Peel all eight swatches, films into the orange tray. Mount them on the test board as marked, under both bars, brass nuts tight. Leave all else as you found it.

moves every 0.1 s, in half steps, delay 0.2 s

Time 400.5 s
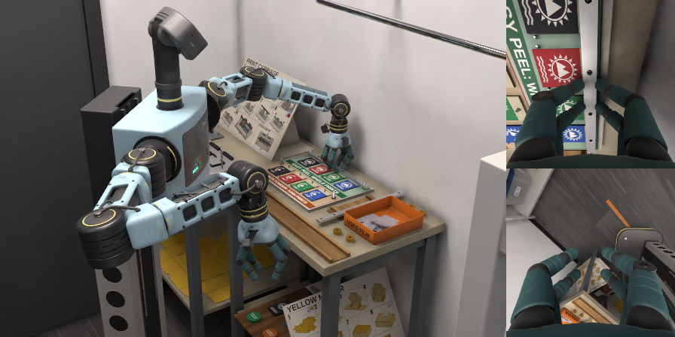C526 R505707547517598496404517522030t519477631i519523631m481523631r481477631e430663511 L567750762500600499587500550011t518513630i519485630m481486630r481514630e494672756

Lt500490496i501518492m501518492r501483493
Lt500499500i500499500m500499500r500499500
Lt500502500i500498500m500498500r500502500
Lt500504500i500496500m500496500r500504500
Lt500506499i500494500m500494500r500506499
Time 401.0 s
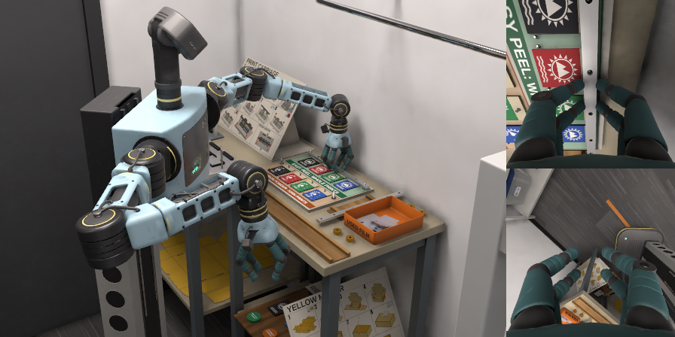C526 R505707547517598496404517522030t519477631i519523631m481523631r481477631e430663511 L567750762500600499587500550015t518515631i519483630m481484631r481516631e494672756

Lt500507500i500493501m500493501r500506500
Lt500504501i500492501m500493501r500504500
Lt500502501i500493501m500494501
Li500494501m500494501
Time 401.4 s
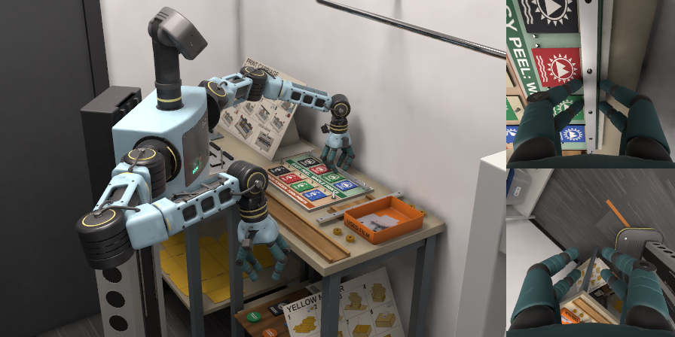C526 R505707547517598496404517522030t519477631i519523631m481523631r481477631e430663511 L567750762500600499587500550027t518522631i519479630m481480631r481521631e494672755

Li500495501
L498488500
L498464500
L495444487500506498500i500501500m500500501
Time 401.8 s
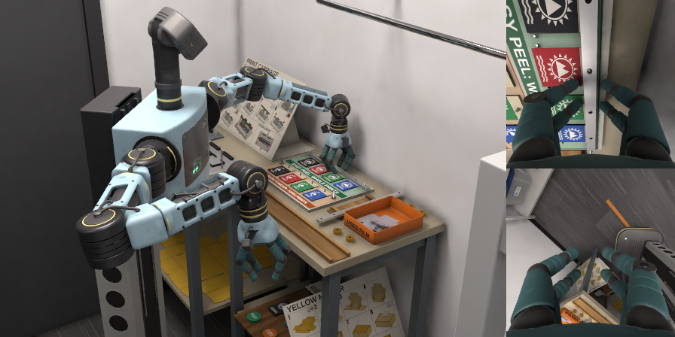C526 R505707547517598496404517522030t519477631i519523631m481523631r481477631e430663511 L567750762500600499587500550031t518522631i519475631m481477631r481522631e494672755

L490438463500520498500i500504500m500503500
L483452430500538500500i500505500
L477470399500556500500
L474486375500568500500
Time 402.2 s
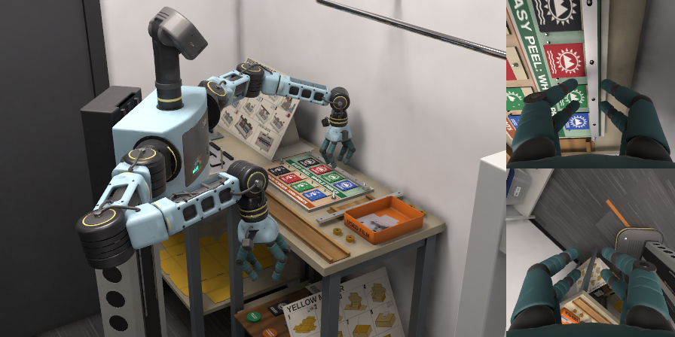C526 R505707547517598496404517522030t519477631i519523631m481523631r481477631e430663511 L566741757501600499591500542030t518522631i519476631m481477632r481522631e491668757

L471494363500576500500
L468496358500578502500
L468496358498580502500
L468496358498580502500
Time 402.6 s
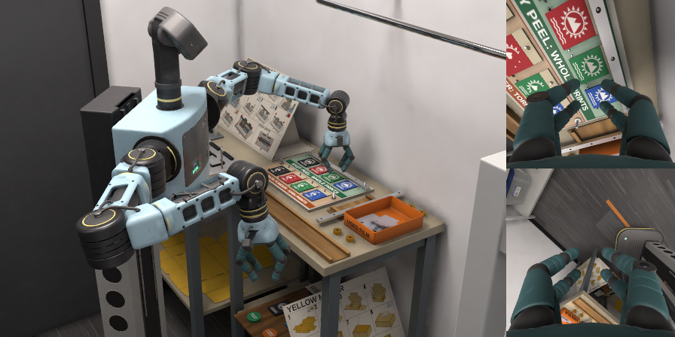C526 R505707547517598496404517522030t519477631i519523631m481523631r481477631e430663511 L563739739501600500600499509028t518522631i519478631m481477631r481522631e490668758

L468498358498578500500e535516482
L468498358498578500500
L470496357498578500500
L471496361500576500500
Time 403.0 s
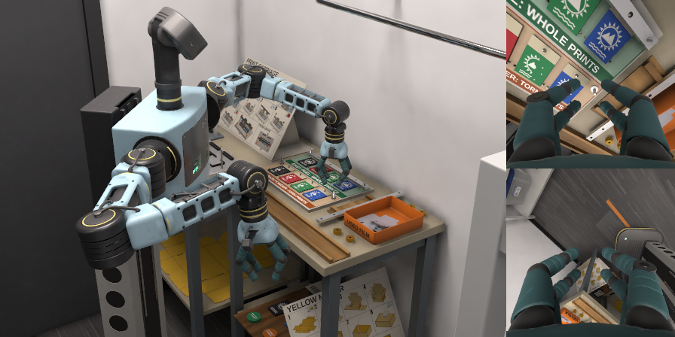C526 R505707547517598496404517522030t519477631i519523631m481523631r481477631e430662511 L558739713500600500591500459028t518522631i519478631m481477631r481522631e495671755

L472496365500574500500
L473504381500566500500
L477514403498556500500
L484528432498540500500
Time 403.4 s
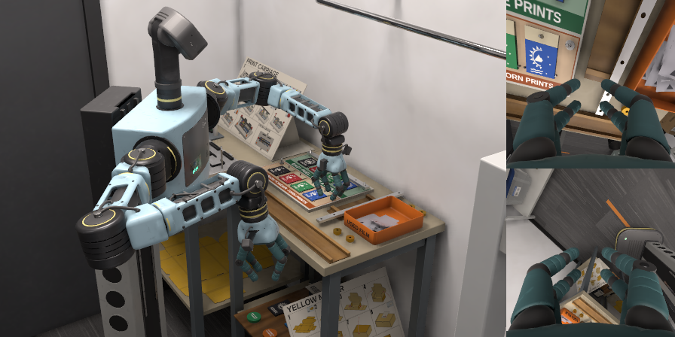C526 R505707547517598496404517522030t519477631i519523631m481523631r481477631e430662511 L554739690500600501566500425028t518522631i519478631m481477631r481522631e505676748

L490538461
L494536481
hold
L498510498
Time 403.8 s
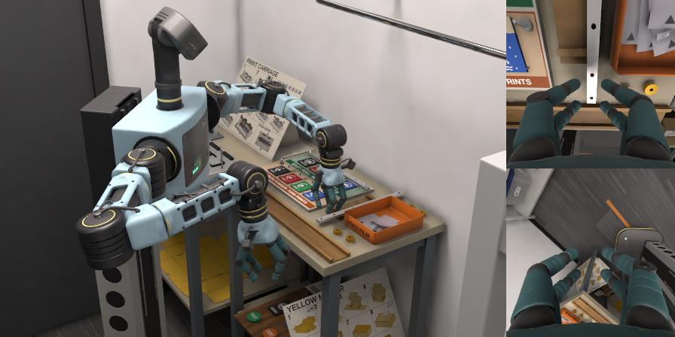C526 R505707547517598496404517522030t519477631i519523631m481523631r481477631e430662511 L552744681500600500552500415028t518522631i519478631m481477631r481522631e509680744

hold
hold
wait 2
L498500502
hold
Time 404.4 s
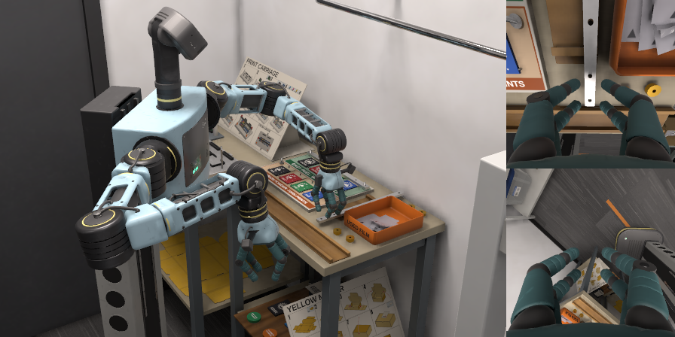C526 R505707547517598496404517522030t519477631i519523631m481523631r481477631e430662511 L552745681500600500552500415028t518522631i519478631m481477631r481522631e509680744

L499500504
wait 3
L498512500
L496524501500502500500
L496532499
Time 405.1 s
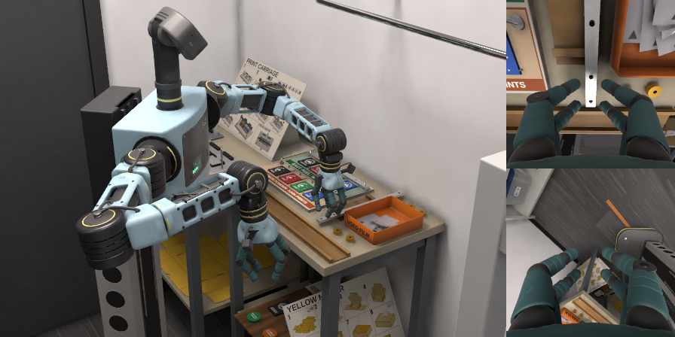C526 R505707547517598496404517522030t519477631i519523631m481523631r481477631e430662511 L552745681500600500552500415028t518522631i519478631m481477631r481522631e509680744

L498528500
L498520500
hold
hold
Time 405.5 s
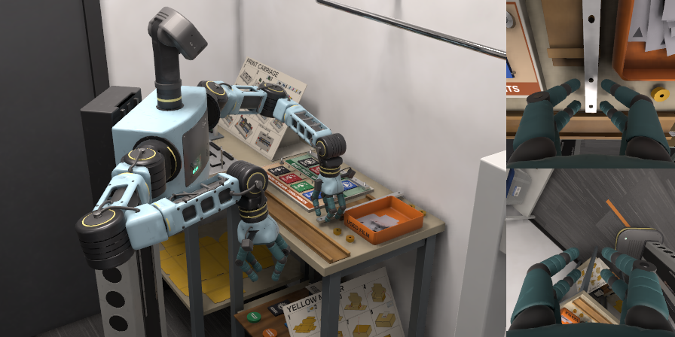C526 R505707547517598496404517522030t519477631i519523631m481523631r481477631e430662511 L552750681500600500551500414028t518522631i519478631m481477631r481522631e509682743

hold
hold
Lt500495500i500505500m500506500r500496501
hold
Lt500495500i500506500m500506500r500495500
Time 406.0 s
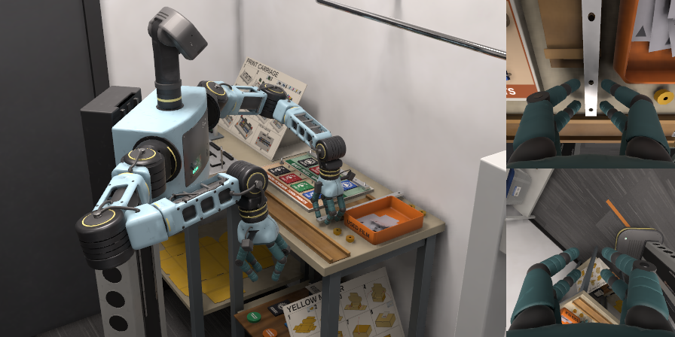C526 R505707547517598496404517522030t519477631i519523631m481523631r481477631e430662511 L552751681500600500551500414026t518521631i519479631m481479631r481521631e509682743

Lt500495500i500506500m500506500r500494500
Lt500495500i500505500m500506500r500494500
Lt500499500i500501500m500503500r500494500
Lt500493497i500510496m500510496r500490496
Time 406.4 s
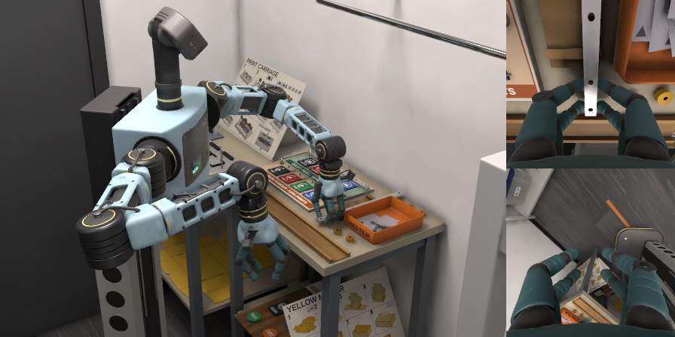C526 R505707547517598496404517522030t519477631i519523631m481523631r481477631e430662511 L552751681500600500551500414015t518515632i519484632m481485632r481516632e509682743

Lt500482491i500527486m500527485r500474486
Lt500473484i500539473m500540472r500462473
Lt500472483i500541470m500542469r500460471
hold
Lt500474485
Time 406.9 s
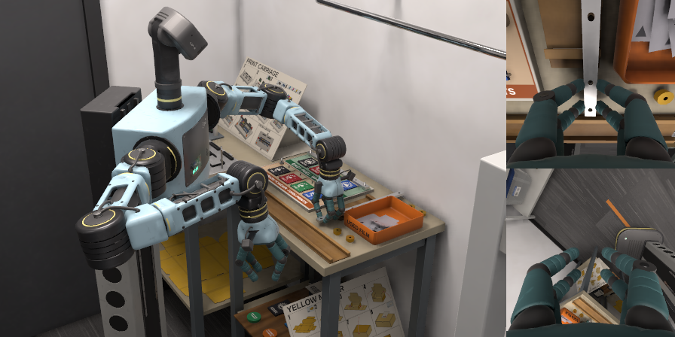C526 R505707547517598496404517522030t519477631i519523631m481523631r481477631e430662511 L552751681500600500551500414011t518513630i519486631m481486631r481513631e509682743

L496492501i500541470
L494478501
L490464502
L489450504
L487446505
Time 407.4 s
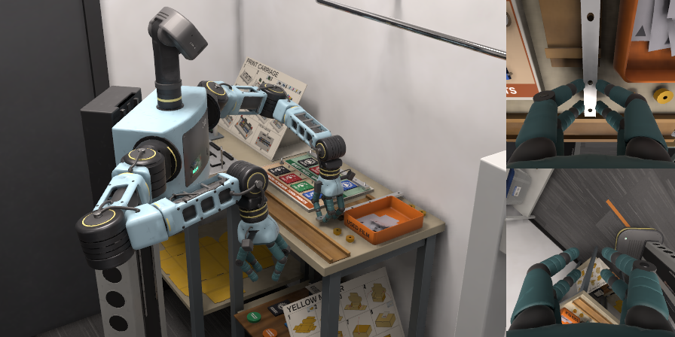C526 R505707547517598496404517522030t519477631i519523631m481523631r481477631e430662511 L552749681500600500551500414011t518513630i519486631m481486631r481513631e508681744

L489446504
L493458504
L495474503
hold
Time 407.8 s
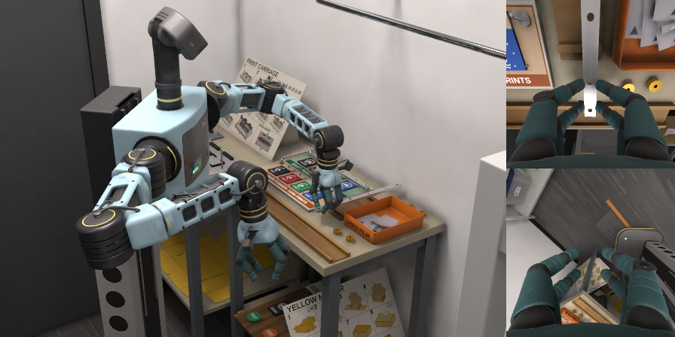C526 R505707547517598496404517522030t519477631i519523631m481523631r481477631e430662511 L550741682500600500551500414011t518513630i519486631m481486631r481513631e507678746

hold
hold
L496498511502482500500
L494496520502466498500
